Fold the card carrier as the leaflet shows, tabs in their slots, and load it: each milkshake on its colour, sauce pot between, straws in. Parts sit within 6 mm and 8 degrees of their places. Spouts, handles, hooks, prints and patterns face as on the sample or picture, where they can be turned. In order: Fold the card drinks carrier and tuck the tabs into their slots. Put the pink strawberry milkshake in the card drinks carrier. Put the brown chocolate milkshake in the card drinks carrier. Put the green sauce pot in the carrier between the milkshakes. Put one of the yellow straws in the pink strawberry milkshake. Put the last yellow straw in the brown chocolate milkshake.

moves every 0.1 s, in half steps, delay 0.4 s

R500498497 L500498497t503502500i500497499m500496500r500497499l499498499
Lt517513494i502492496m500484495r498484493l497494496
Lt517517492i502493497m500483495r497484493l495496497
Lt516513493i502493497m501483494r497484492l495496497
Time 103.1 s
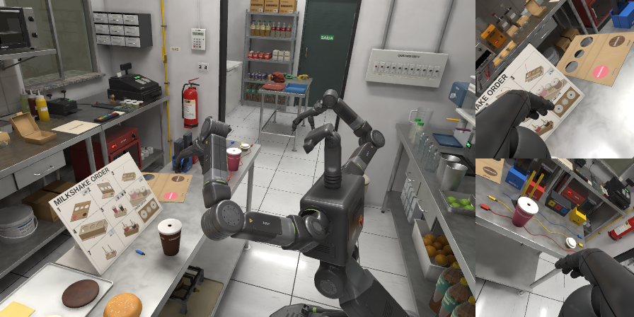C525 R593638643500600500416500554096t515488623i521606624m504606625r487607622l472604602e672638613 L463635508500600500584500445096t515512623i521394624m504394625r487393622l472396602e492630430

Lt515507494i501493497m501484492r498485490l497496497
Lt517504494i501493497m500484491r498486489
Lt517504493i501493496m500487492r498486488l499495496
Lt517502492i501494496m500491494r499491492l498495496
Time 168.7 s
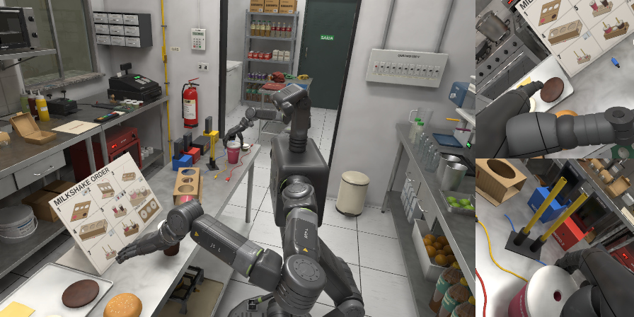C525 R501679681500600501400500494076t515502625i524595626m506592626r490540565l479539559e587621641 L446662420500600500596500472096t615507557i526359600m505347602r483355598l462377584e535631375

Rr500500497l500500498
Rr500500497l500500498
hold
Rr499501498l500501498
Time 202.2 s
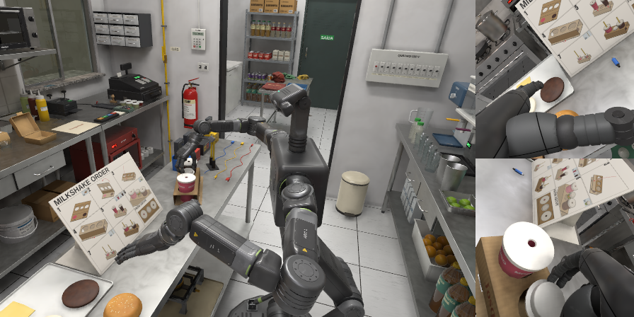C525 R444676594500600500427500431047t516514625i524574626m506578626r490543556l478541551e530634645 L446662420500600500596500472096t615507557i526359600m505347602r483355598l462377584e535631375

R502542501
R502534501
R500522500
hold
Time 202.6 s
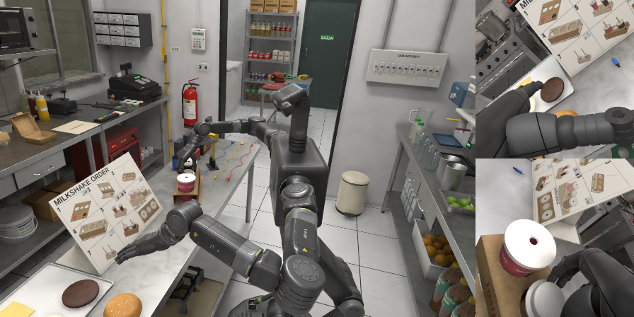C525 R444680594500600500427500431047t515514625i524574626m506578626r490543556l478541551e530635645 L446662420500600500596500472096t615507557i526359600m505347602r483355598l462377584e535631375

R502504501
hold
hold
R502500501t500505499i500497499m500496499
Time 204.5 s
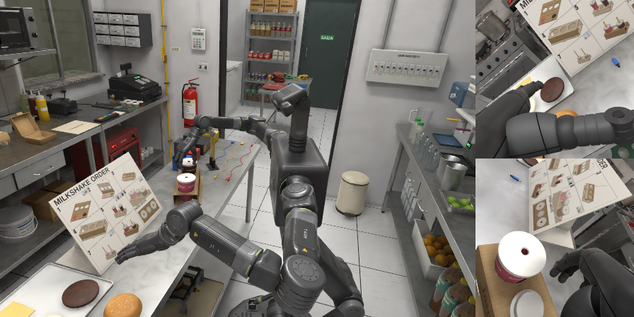C525 R444669594500600500427500431065t515507624i524587626m506587625r490541564l478539557e529633645 L446662420500600500596500472096t615507557i526359600m505347602r483355598l462377584e535631375

hold
R502500501
R503500503
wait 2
R500500500
hold
R502498507500502500500t500506500i500495500m500494500
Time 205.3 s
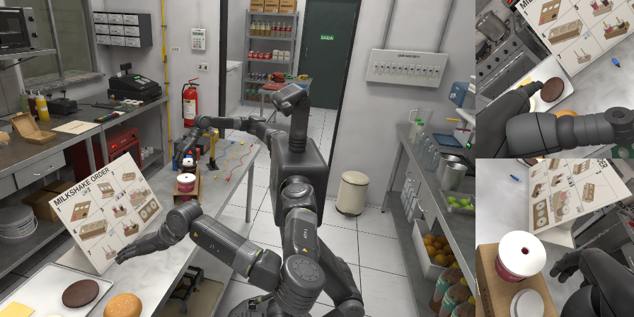C525 R445669595500600500427500431065t515507624i524587626m506587625r490540566l479539559e529633645 L446662420500600500596500472096t615507557i526359600m505347602r483355598l462377584e535631375

R508492519500506500500t500511500i500490500m500489500
R520484542500512500500t500512500i500489500m500488500
R531476566500520500500t500511500i500488500m500488500
R541472584500528500500t500510500m500495500
R544468592500530500500t500504500i499494500m500495500
R545468595500530500500t500503500i499496500m500496500
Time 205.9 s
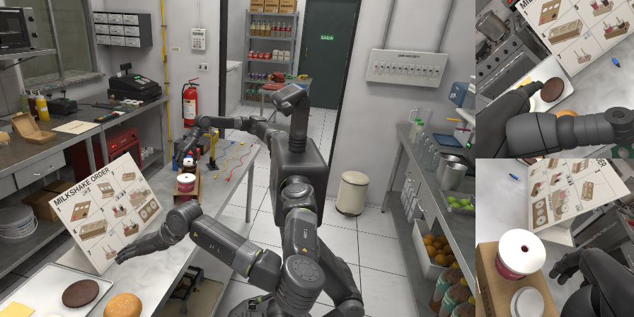C525 R445669597500600500425500433050t515514624i524580626m506579625r490540566l479539559e533632646 L446662420500600500596500472096t615507557i526359600m505347602r483355598l462377584e535631375

R543468593500530500500m500498500
R543468593501530498500t500507499i500495499m500497499r500500499l500500499
R542468595501530498500t500501500i500499500m500499500r500500501l500500501
R543468596500532500500r500500501e552496498
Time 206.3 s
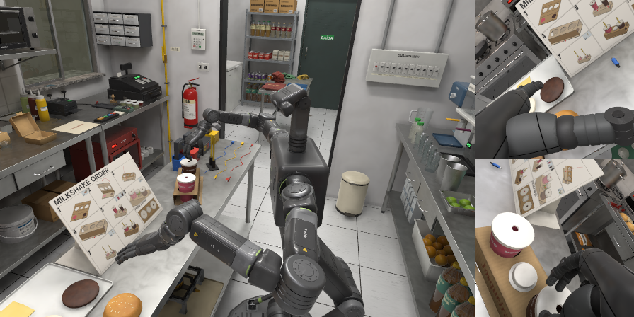C525 R453663614500600500414500448031t515524625i524569626m506570625r490540566l479539559e548629649 L446662420500600500596500472096t615507557i526359600m505347602r483355598l462377584e535631375

R542466595500530500500t500498500i500502500
R541468592500530500500
R541470589501530498500
R534474576501524498500
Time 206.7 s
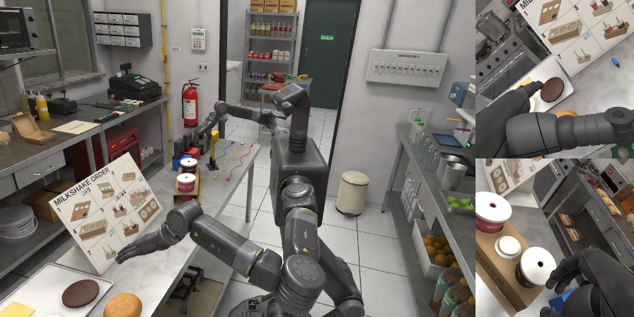C525 R462657633500600500405500467024t515527624i523566625m506567625r490540566l478539559e560626649 L446662420500600500596500472096t615507557i526359600m505347602r483355598l462377584e535631375

R525480556501518498500
R513488531500510500500
hold
hold
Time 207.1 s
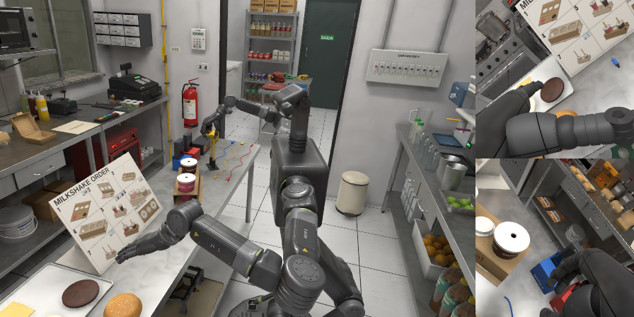C525 R471651651500600500401500488026t515526624i523567625m506567625r490540566l478539560e567626648 L446662420500600500596500472096t615507557i526359600m505347602r483355598l462377584e535631375

hold
hold
hold
R497498497
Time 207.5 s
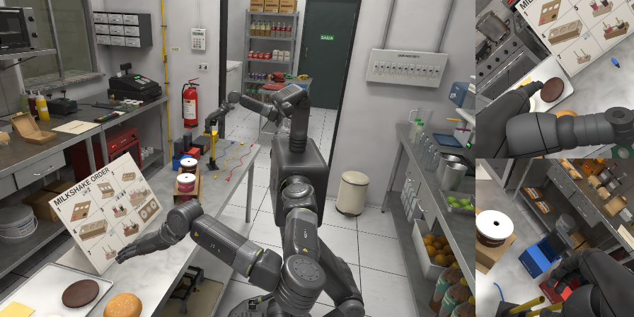C525 R474649657500600500400500494026t515526624i523567625m506567625r490540566l478539560e569626647 L446662420500600500596500472096t615507557i526359600m505347602r483355598l462377584e535631375

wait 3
R496508499
R494520498
R496532499
R497536500
R498536499
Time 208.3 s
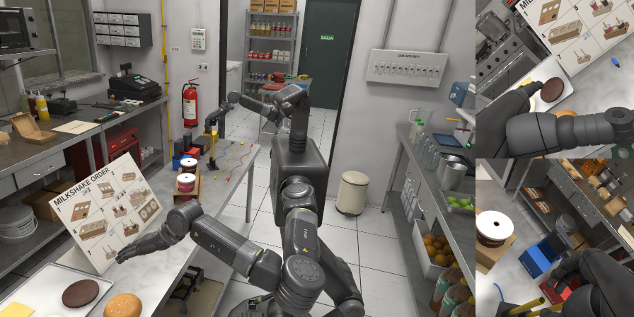C525 R473649657500600500400500494026t515526624i523567625m506567625r490540566l478539560e568626648 L446662420500600500596500472096t615507557i526359600m505347602r483355598l462377584e535631375

R498530499
R498518499
hold
hold
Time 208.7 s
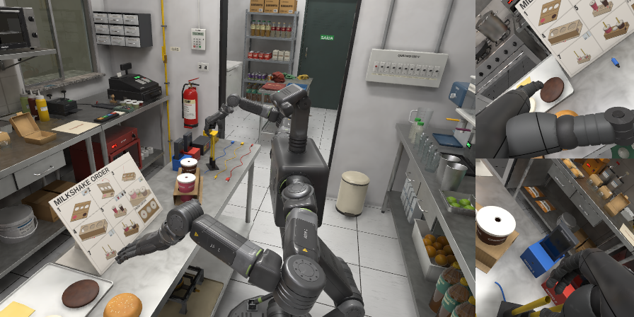C525 R473655657500600500400500494026t515526624i523567625m506567625r490540566l478539560e570625647 L446662420500600500596500472096t615507557i526359600m505347602r483355598l462377584e535631375

hold
Rt500505500i500496500m500495500
hold
Ri500495500m500495500
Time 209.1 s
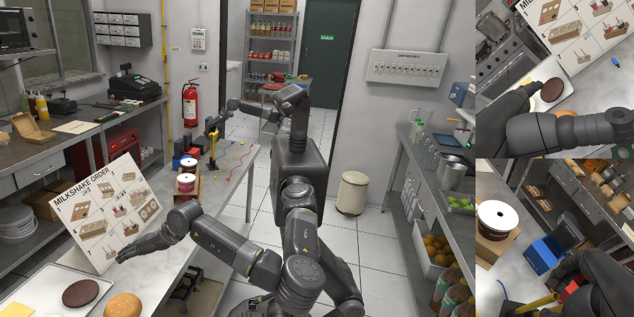C525 R473659657500600500400500494026t515526624i523567625m506567625r490540566l478539560e571625647 L446662420500600500596500472096t615507557i526359600m505347602r483355598l462377584e535631375

Rt500504500i500495500m500495500
Ri500495500m500495500
Rt500503500i500495500m500495500
Rt500504500i500495500m500495500
Rt500504500i500495500m500495500
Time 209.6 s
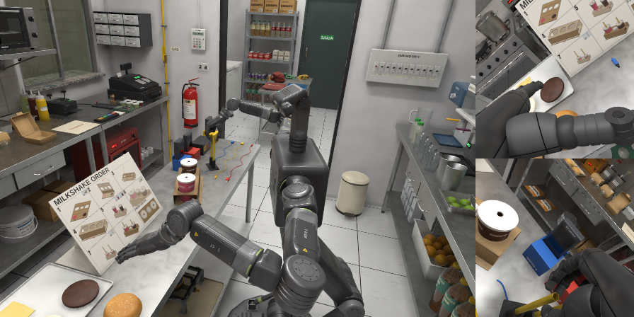C525 R473659657500600500400500494015t515531624i523562625m506561625r490540566l478539560e571625647 L446662420500600500596500472096t615507557i526359600m505347602r483355598l462377584e535631375

Rt500504500i500495500m500495500
Rt500501499i500499499m500499499
Rt500506498i499498498m500498498r500500499l501500499
Rt501510497i499496498m500497498r500500497l501500497
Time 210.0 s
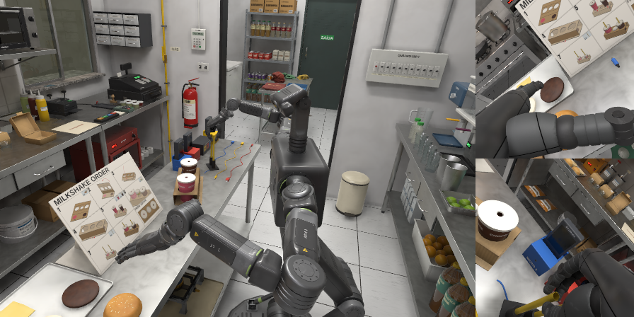C525 R473659657500600500400500494005t515535624i524556626m506554626r490540566l478539560e571625647 L446662420500600500596500472096t615507557i526359600m505347602r483355598l462377584e535631375

Rt501511496i499495498m500496498
Rt501510497i499494498r500500497l501500497
Rm500495498r500500497
Rl500500498
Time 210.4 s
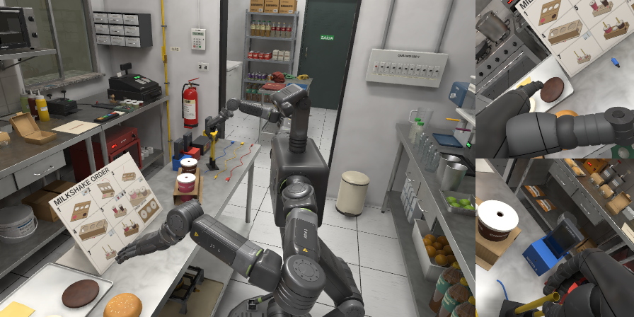C525 R473659657500600500400500494003t515537624i524555625m506553625r490540565l479539559e571625647 L446662420500600500596500472096t615507557i526359600m505347602r483355598l462377584e535631375

Rr500500497l500500498
hold
R498494499t501510497m499496498r499500497l500501498
R498484499
R498456499r500501498l500501498
R498428499
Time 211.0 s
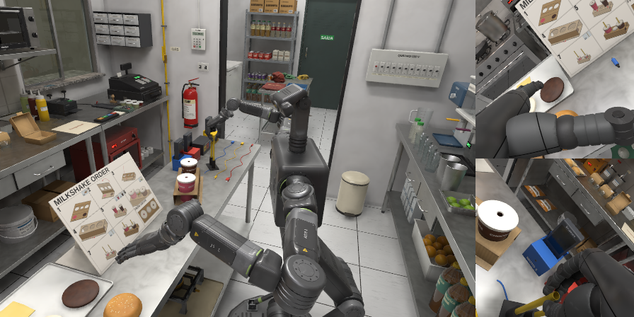C525 R473659657500600500400500494002t515537624i524555625m507553625r491540560l479539555e571625647 L446662420500600500596500472096t615507557i526359600m505347602r483355598l462377584e535631375

R496412492
R492410478i498494498r499501499l500501499
R484414453500496500500
R475420432500494500500
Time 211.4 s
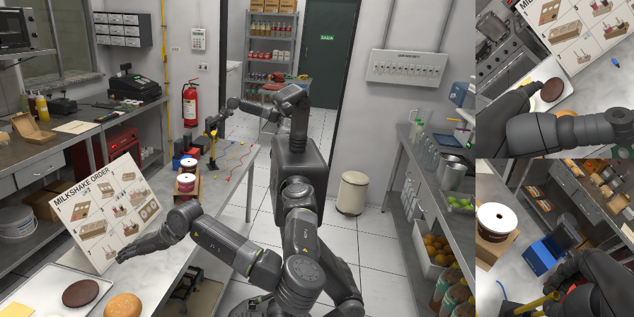C525 R473653657500600500400500494001t515537624i524555625m506553625r490541558l479541552e569625647 L446662420500600500596500472096t615507557i526359600m505347602r483355598l462377584e535631375

R471426418502492501500i499493497r500501499
R471430415502492501500
R470438412499492502500
R470448409499492502500e424494493
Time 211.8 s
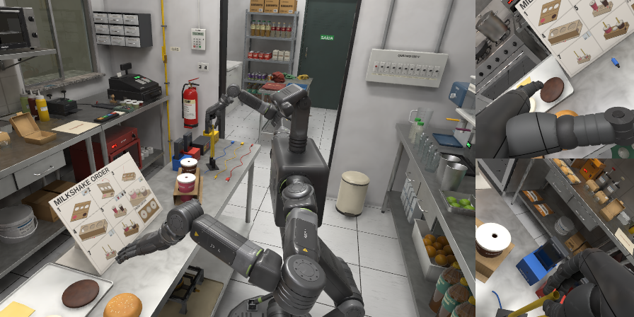C525 R471636651500600500400500492001t515538624i524556625m506552625r490542557l478542551e559626649 L446662420500600500596500472096t615507557i526359600m505347602r483355598l462377584e535631375

R468464403499492502500e432490489
R468476400500490500500e438486488 Le498496499
R466490396499490502500
R465496393499490502500
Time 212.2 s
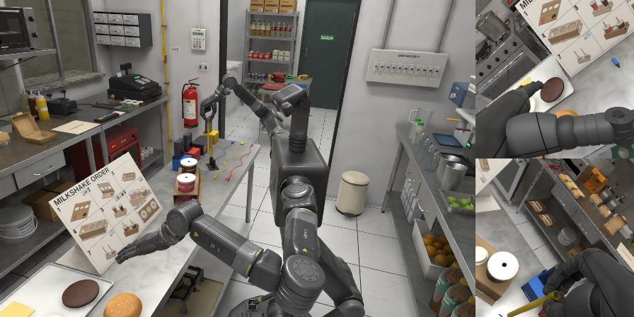C525 R465623634499600500401499487001t515538624i524555625m506552625r490542556l478542551e544626648 L446662420500600500596500472096t615507557i526359600m505347602r483355598l462377584e535631375

R465504390499490502500
R465508393499490502500
R466516396499490502500
R467520397499490502500
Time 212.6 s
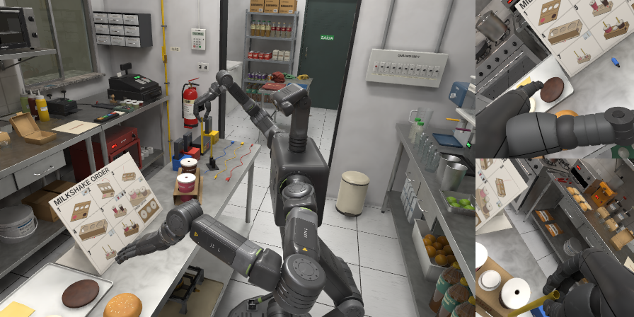C525 R459619614498600500402498481000t515538624i524555625m506551624r490542556l478542551e531624646 L446662420500600500596500472096t615507557i526359600m505347602r483355598l462377584e535630375

R467524397500492503500i498493498m500499500r500501500
R470526404500492503500e444500471
R478522426499492502500i497492497m500498499e457498473
R485514455e476502486
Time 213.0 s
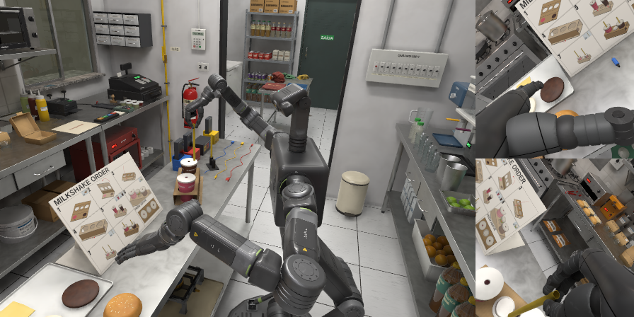C525 R452621592497600499403497474000t515538624i524555625m506551624r490542556l478542551e517623640 L446662420500600500596500472096t615507557i526359600m505347602r483355598l462377584e535630375

R495504478
R499504494
hold
hold
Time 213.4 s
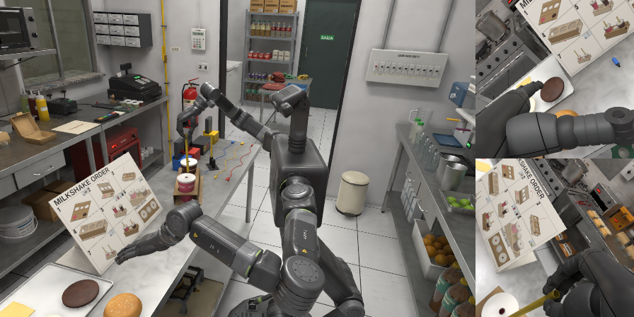C525 R446626575496600499405496469000t515538624i524555625m506552625r490543556l478542551e508623635 L446662419500600500596500472096t615508557i526359600m505347602r483355598l462377584e535631375

hold
hold
hold
R503498505
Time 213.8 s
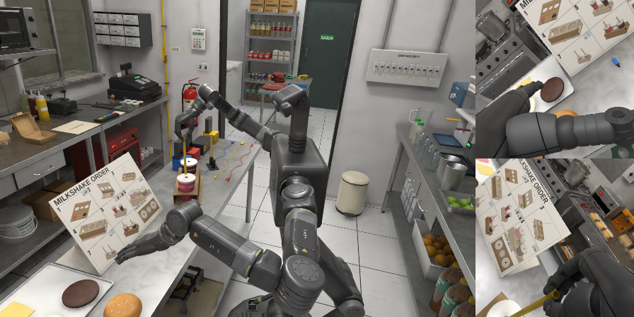C525 R445626573496600499405496469000t515538624i523556625m506551624r490543556l478542551e507623635 L446662419500600500596500472096t615508557i526359600m505347602r483355598l462377584e535631375

hold
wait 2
R504502498
R507506495
R508510493
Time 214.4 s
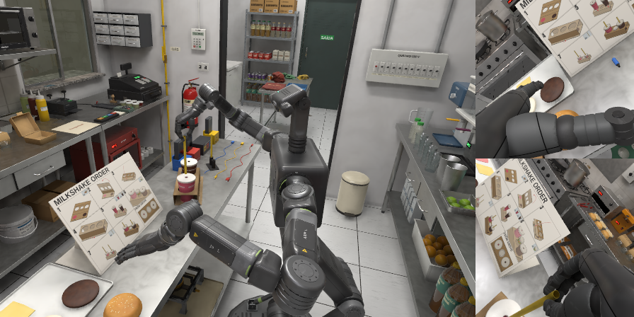C525 R446626573496600499405496469000t515538624i523556625m506551624r490543556l478542551e508623635 L446662419500600500596500472096t615508557i526359600m505347602r483355598l462377584e535631375

R506512492
R504514495
R503516500t502510497i499490497m500499500
R502516501
R502516501
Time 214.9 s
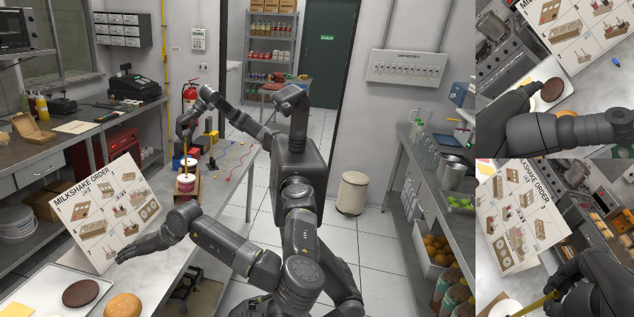C525 R447628572496600499405496469000t515538624i523556625m506551624r490543556l478542551e508624635 L446662419500600500596500472096t615508557i526359600m505347602r483355598l462377584e535631375

R502520501t501509497i498494498m500496498
R500520503i497494498m500495498
hold
hold
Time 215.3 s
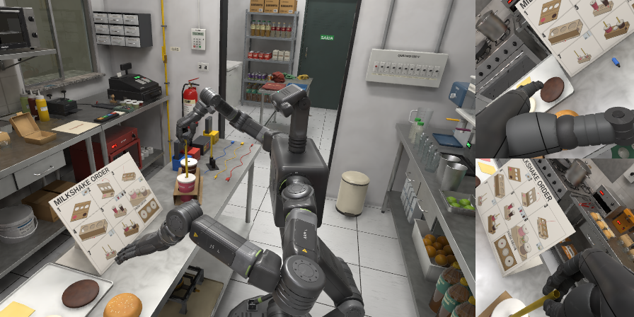C525 R447630572495600499405495469000t515539623i525554626m506552625r490543556l478542551e509625636 L446662419500600500596500472096t615507557i526359600m505347602r483355598l462377584e535631375

Rt501508498i498492497
hold
hold
R500500503t501508497
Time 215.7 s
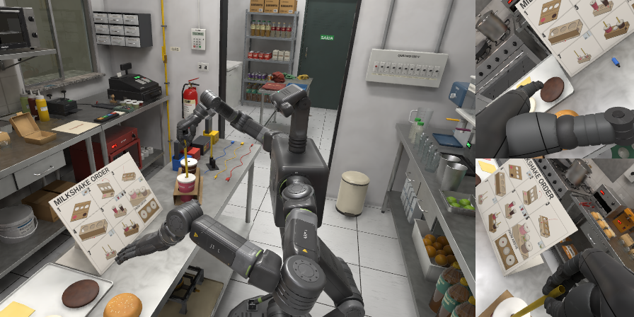C525 R447633572495600499405495469000t515541623i524556626m506548623r490543556l478542551e510626636 L446662419500600500596500472096t615507557i526359600m505347602r483355598l462377584e535631375

R499496502
R496494502
R493492502
hold
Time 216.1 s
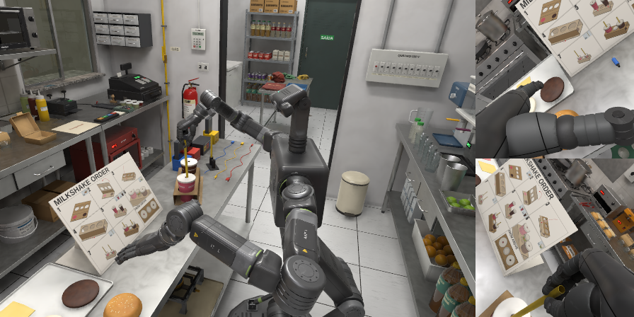C525 R447633572495600498405495469000t515541623i525556626m506548623r490543556l478542551e510626636 L446662419500600500596500472096t615507557i526359600m505347602r483355598l462377584e535631375

hold
hold
R501500498
R502502494
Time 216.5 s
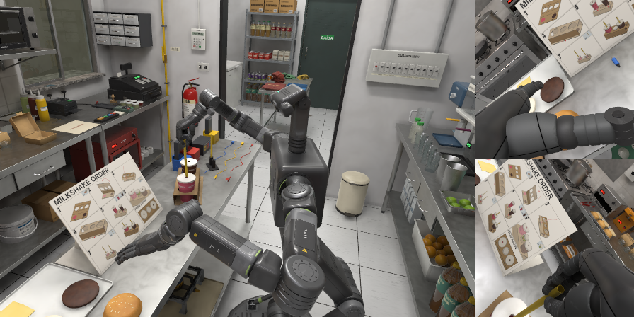C525 R446632572496600499405496469000t515541623i525556626m506548623r490543556l478542551e509626636 L446662419500600500596500472096t615507557i526359600m505347602r483355598l462377584e535631375

hold
hold
hold
R500500500
R501502498
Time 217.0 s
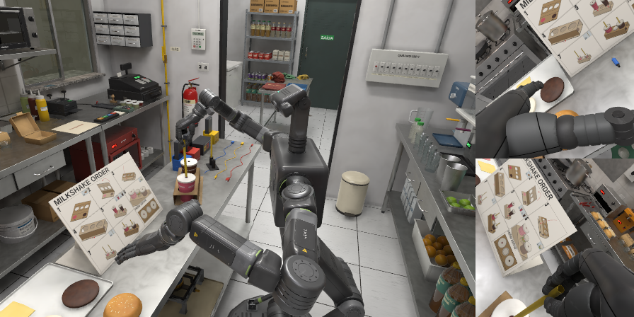C525 R446632571496600499405496469000t515541623i525556626m506548623r490543556l478542551e508626635 L446662419500600500596500472096t615507557i526359600m505347602r483355598l462377584e535631375

R501506498
R503512500
R502518501
R502520501
R500516503
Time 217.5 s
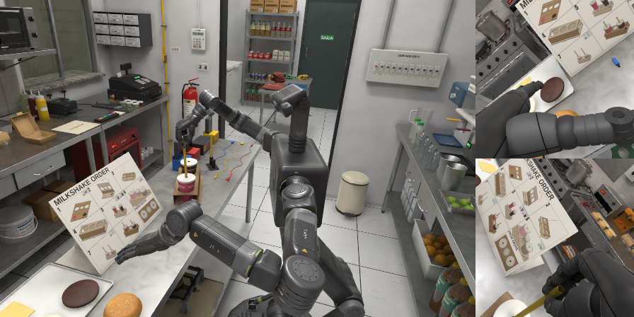C525 R446633570496600499405496469000t515541623i525556626m506548623r490543556l478542551e508626635 L446662419500600500596500472096t615507557i526359600m505347602r483355598l462377584e535631375

hold
hold
hold
hold
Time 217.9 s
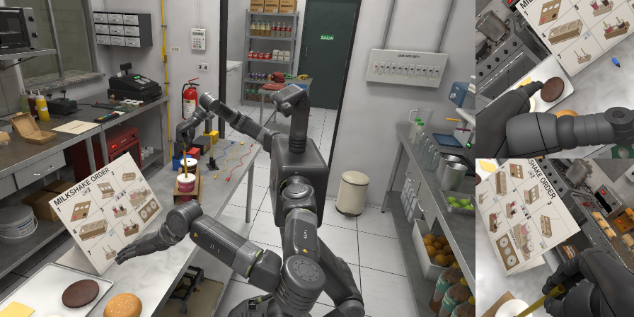C525 R446635570496600499405495469000t515541623i525556626m506548623r490543556l478542551e509627636 L446662419500600500596500472096t615508557i526359600m505347602r483355598l462377584e535631375

R502516504t501511496i497490497m500497499
R503530505t501512495i497489496
R504552508
R503570512m500497498
R503582512
R503582512
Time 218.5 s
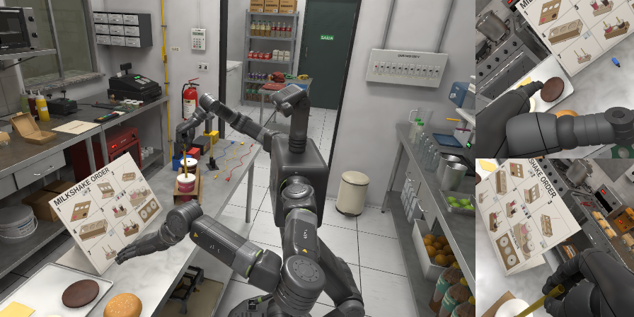C525 R446637570495600499405495469000t515541623i525556626m506548623r490543556l478542551e510628637 L446662419500600500596500472096t615508557i526359600m505347602r483355598l462377584e535631375

R502574510
R502562510
R501544506
R502530504
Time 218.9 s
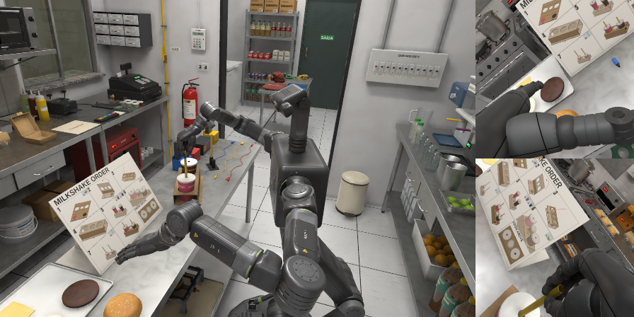C525 R447649572495600498405495469000t516541623i525555626m506547623r490543556l478542551e516634640 L446662419500600500596500472096t615507557i526359600m505347602r483355598l462377584e535631375

R502518501
R502510501
hold
hold
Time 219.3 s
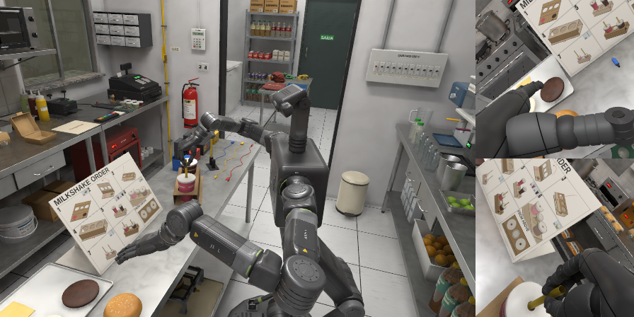C525 R447659573495600498405495469000t516541623i525555626m506547623r490543556l478542551e519636641 L446662419500600500596500472096t615507557i526359600m505347602r483355598l462377584e535631375

R500504500t501510497i497492497m500499500
R500502500t500499499i498500498m500508501r500498504l501499503
Rt499488501i499510499m500515502r500496505l501497505e500490500
R500496503t499484502i499511500m500515502r500499505l500498504
R500476503i499510500m501520503r500500503
R500454503i498506500m501516502r500500502l500500502
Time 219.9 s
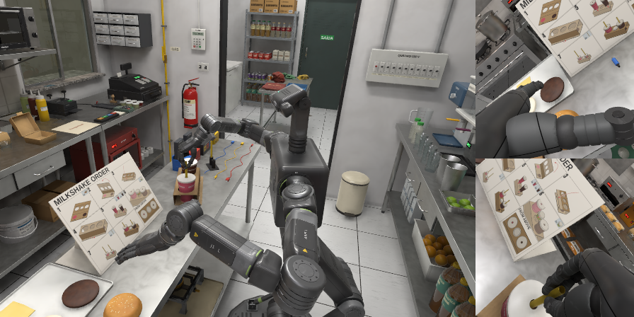C525 R447660573496600498405495469000t516541623i525556626m506549623r490542557l478541552e519636641 L446662419500600500596500472096t615507557i526359600m505347602r483355598l462377584e535631375

R501432508t500498500i498502499m501513501r500500502
R505430522500502500500i499500500m500501500r500500502
R513440557500504500500i500498500m500496500r500500502l500500502
R523458590501506498500m500495500r500500502
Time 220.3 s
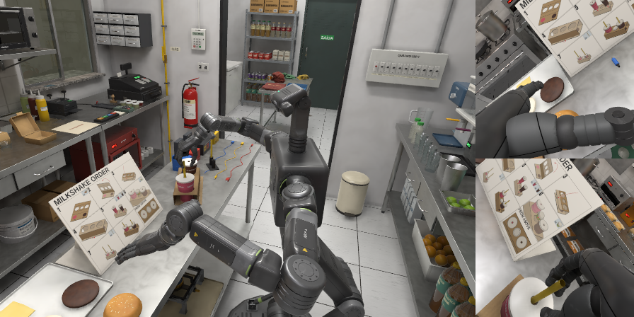C525 R447656574496600499405496469029t515526625i524570626m506570625r490540563l478539556e518634641 L446662420500600500596500472096t615508557i526359600m505347602r483355598l462377584e535630375

R528470609501508498500m500497500
R528474612500510497500r500500501l501500501
R526480611500510497500
R525484612501508498500
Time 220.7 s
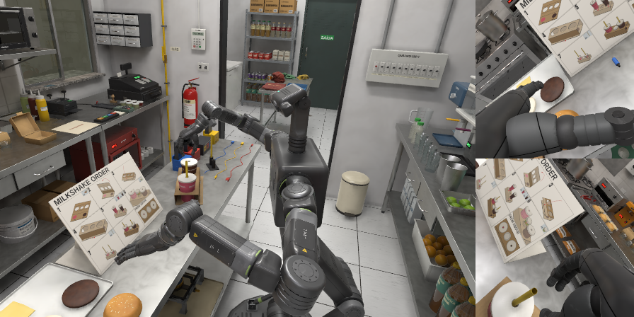C525 R449644583496600499404496471029t515526625i523569626m506570626r490540565l478539559e523630643 L446662419500600500596500472096t615508557i526359600m505347602r483355598l462377584e535630375

R526490611501508498500
R525494612501510498500
R525498612501510498500
R527500614501510498500
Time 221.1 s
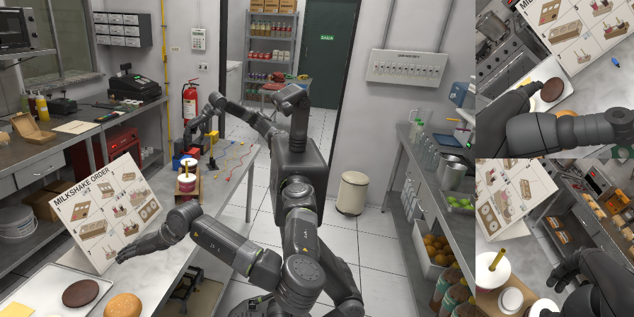C525 R455640606497600499403497477028t515526625i523569626m506569625r490540566l479539560e539629648 L446662420500600500596500472096t615508557i526359600m505347602r483355598l462377584e535630375

R526506611500508497500
R526512611500508497500
R526520608501508498500
R525526607501510498500e534500499
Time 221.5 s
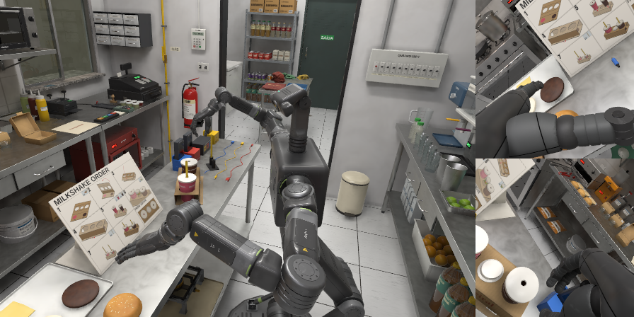C525 R460639628498600500401498483028t515526625i523569626m506569625r490540566l479539560e552627649 L446662420500600500596500472096t615508557i526359600m505347602r483355598l462377584e535630375

R524530604501510498500
R522530597501508498500
R518526576501506498500
R510518552
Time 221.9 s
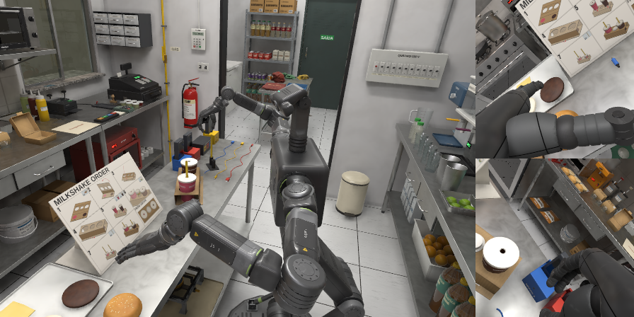C525 R466643651499600500401499489028t515526625i523569626m506569625r490540566l479539560e560625649 L446662420500600500596500472096t615508557i526359600m505347602r483355598l462377584e535631375

R504508524
hold
R498498499
hold
